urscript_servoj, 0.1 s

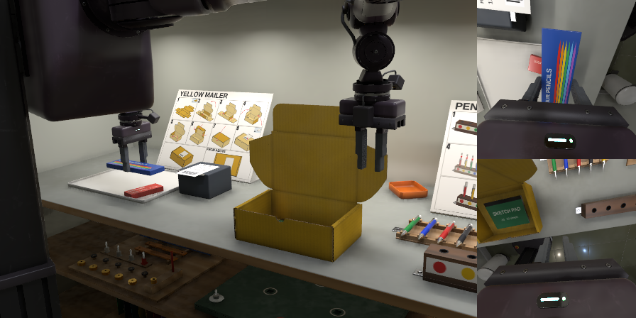R joints 95 47 -103 96 -81 2 123, 498 -237 1012, 0 0 -100, 26 -97 0, 24. L joints 78 93 -107 102 -61 -6 28, 325 494 900, 0 0 -100, -94 -34 0, 57. Torso joints 828. Base. Camera -215 -847 1264, 54 80 -25, 82 -57 -5
servoj([1.6552, 0.8207, -1.7903, 1.6679, -1.4077, 0.0398, 2.1509]) # right
rq_move(199) # right
servoj([1.3540, 1.6217, -1.8597, 1.7835, -1.0708, -0.0978, 0.4809]) # left
rq_move(123) # left
set_torso([0.828])
set_base([0.000, 0.000, 0.0000])

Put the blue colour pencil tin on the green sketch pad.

servoj([1.6552, 0.8202, -1.7903, 1.6669, -1.4074, 0.0397, 2.1507]) # right
servoj([1.3418, 1.5659, -1.8340, 1.8904, -1.0991, -0.1520, 0.6317]) # left
rq_move(145) # left
set_base([0.000, 0.000, -0.0001])
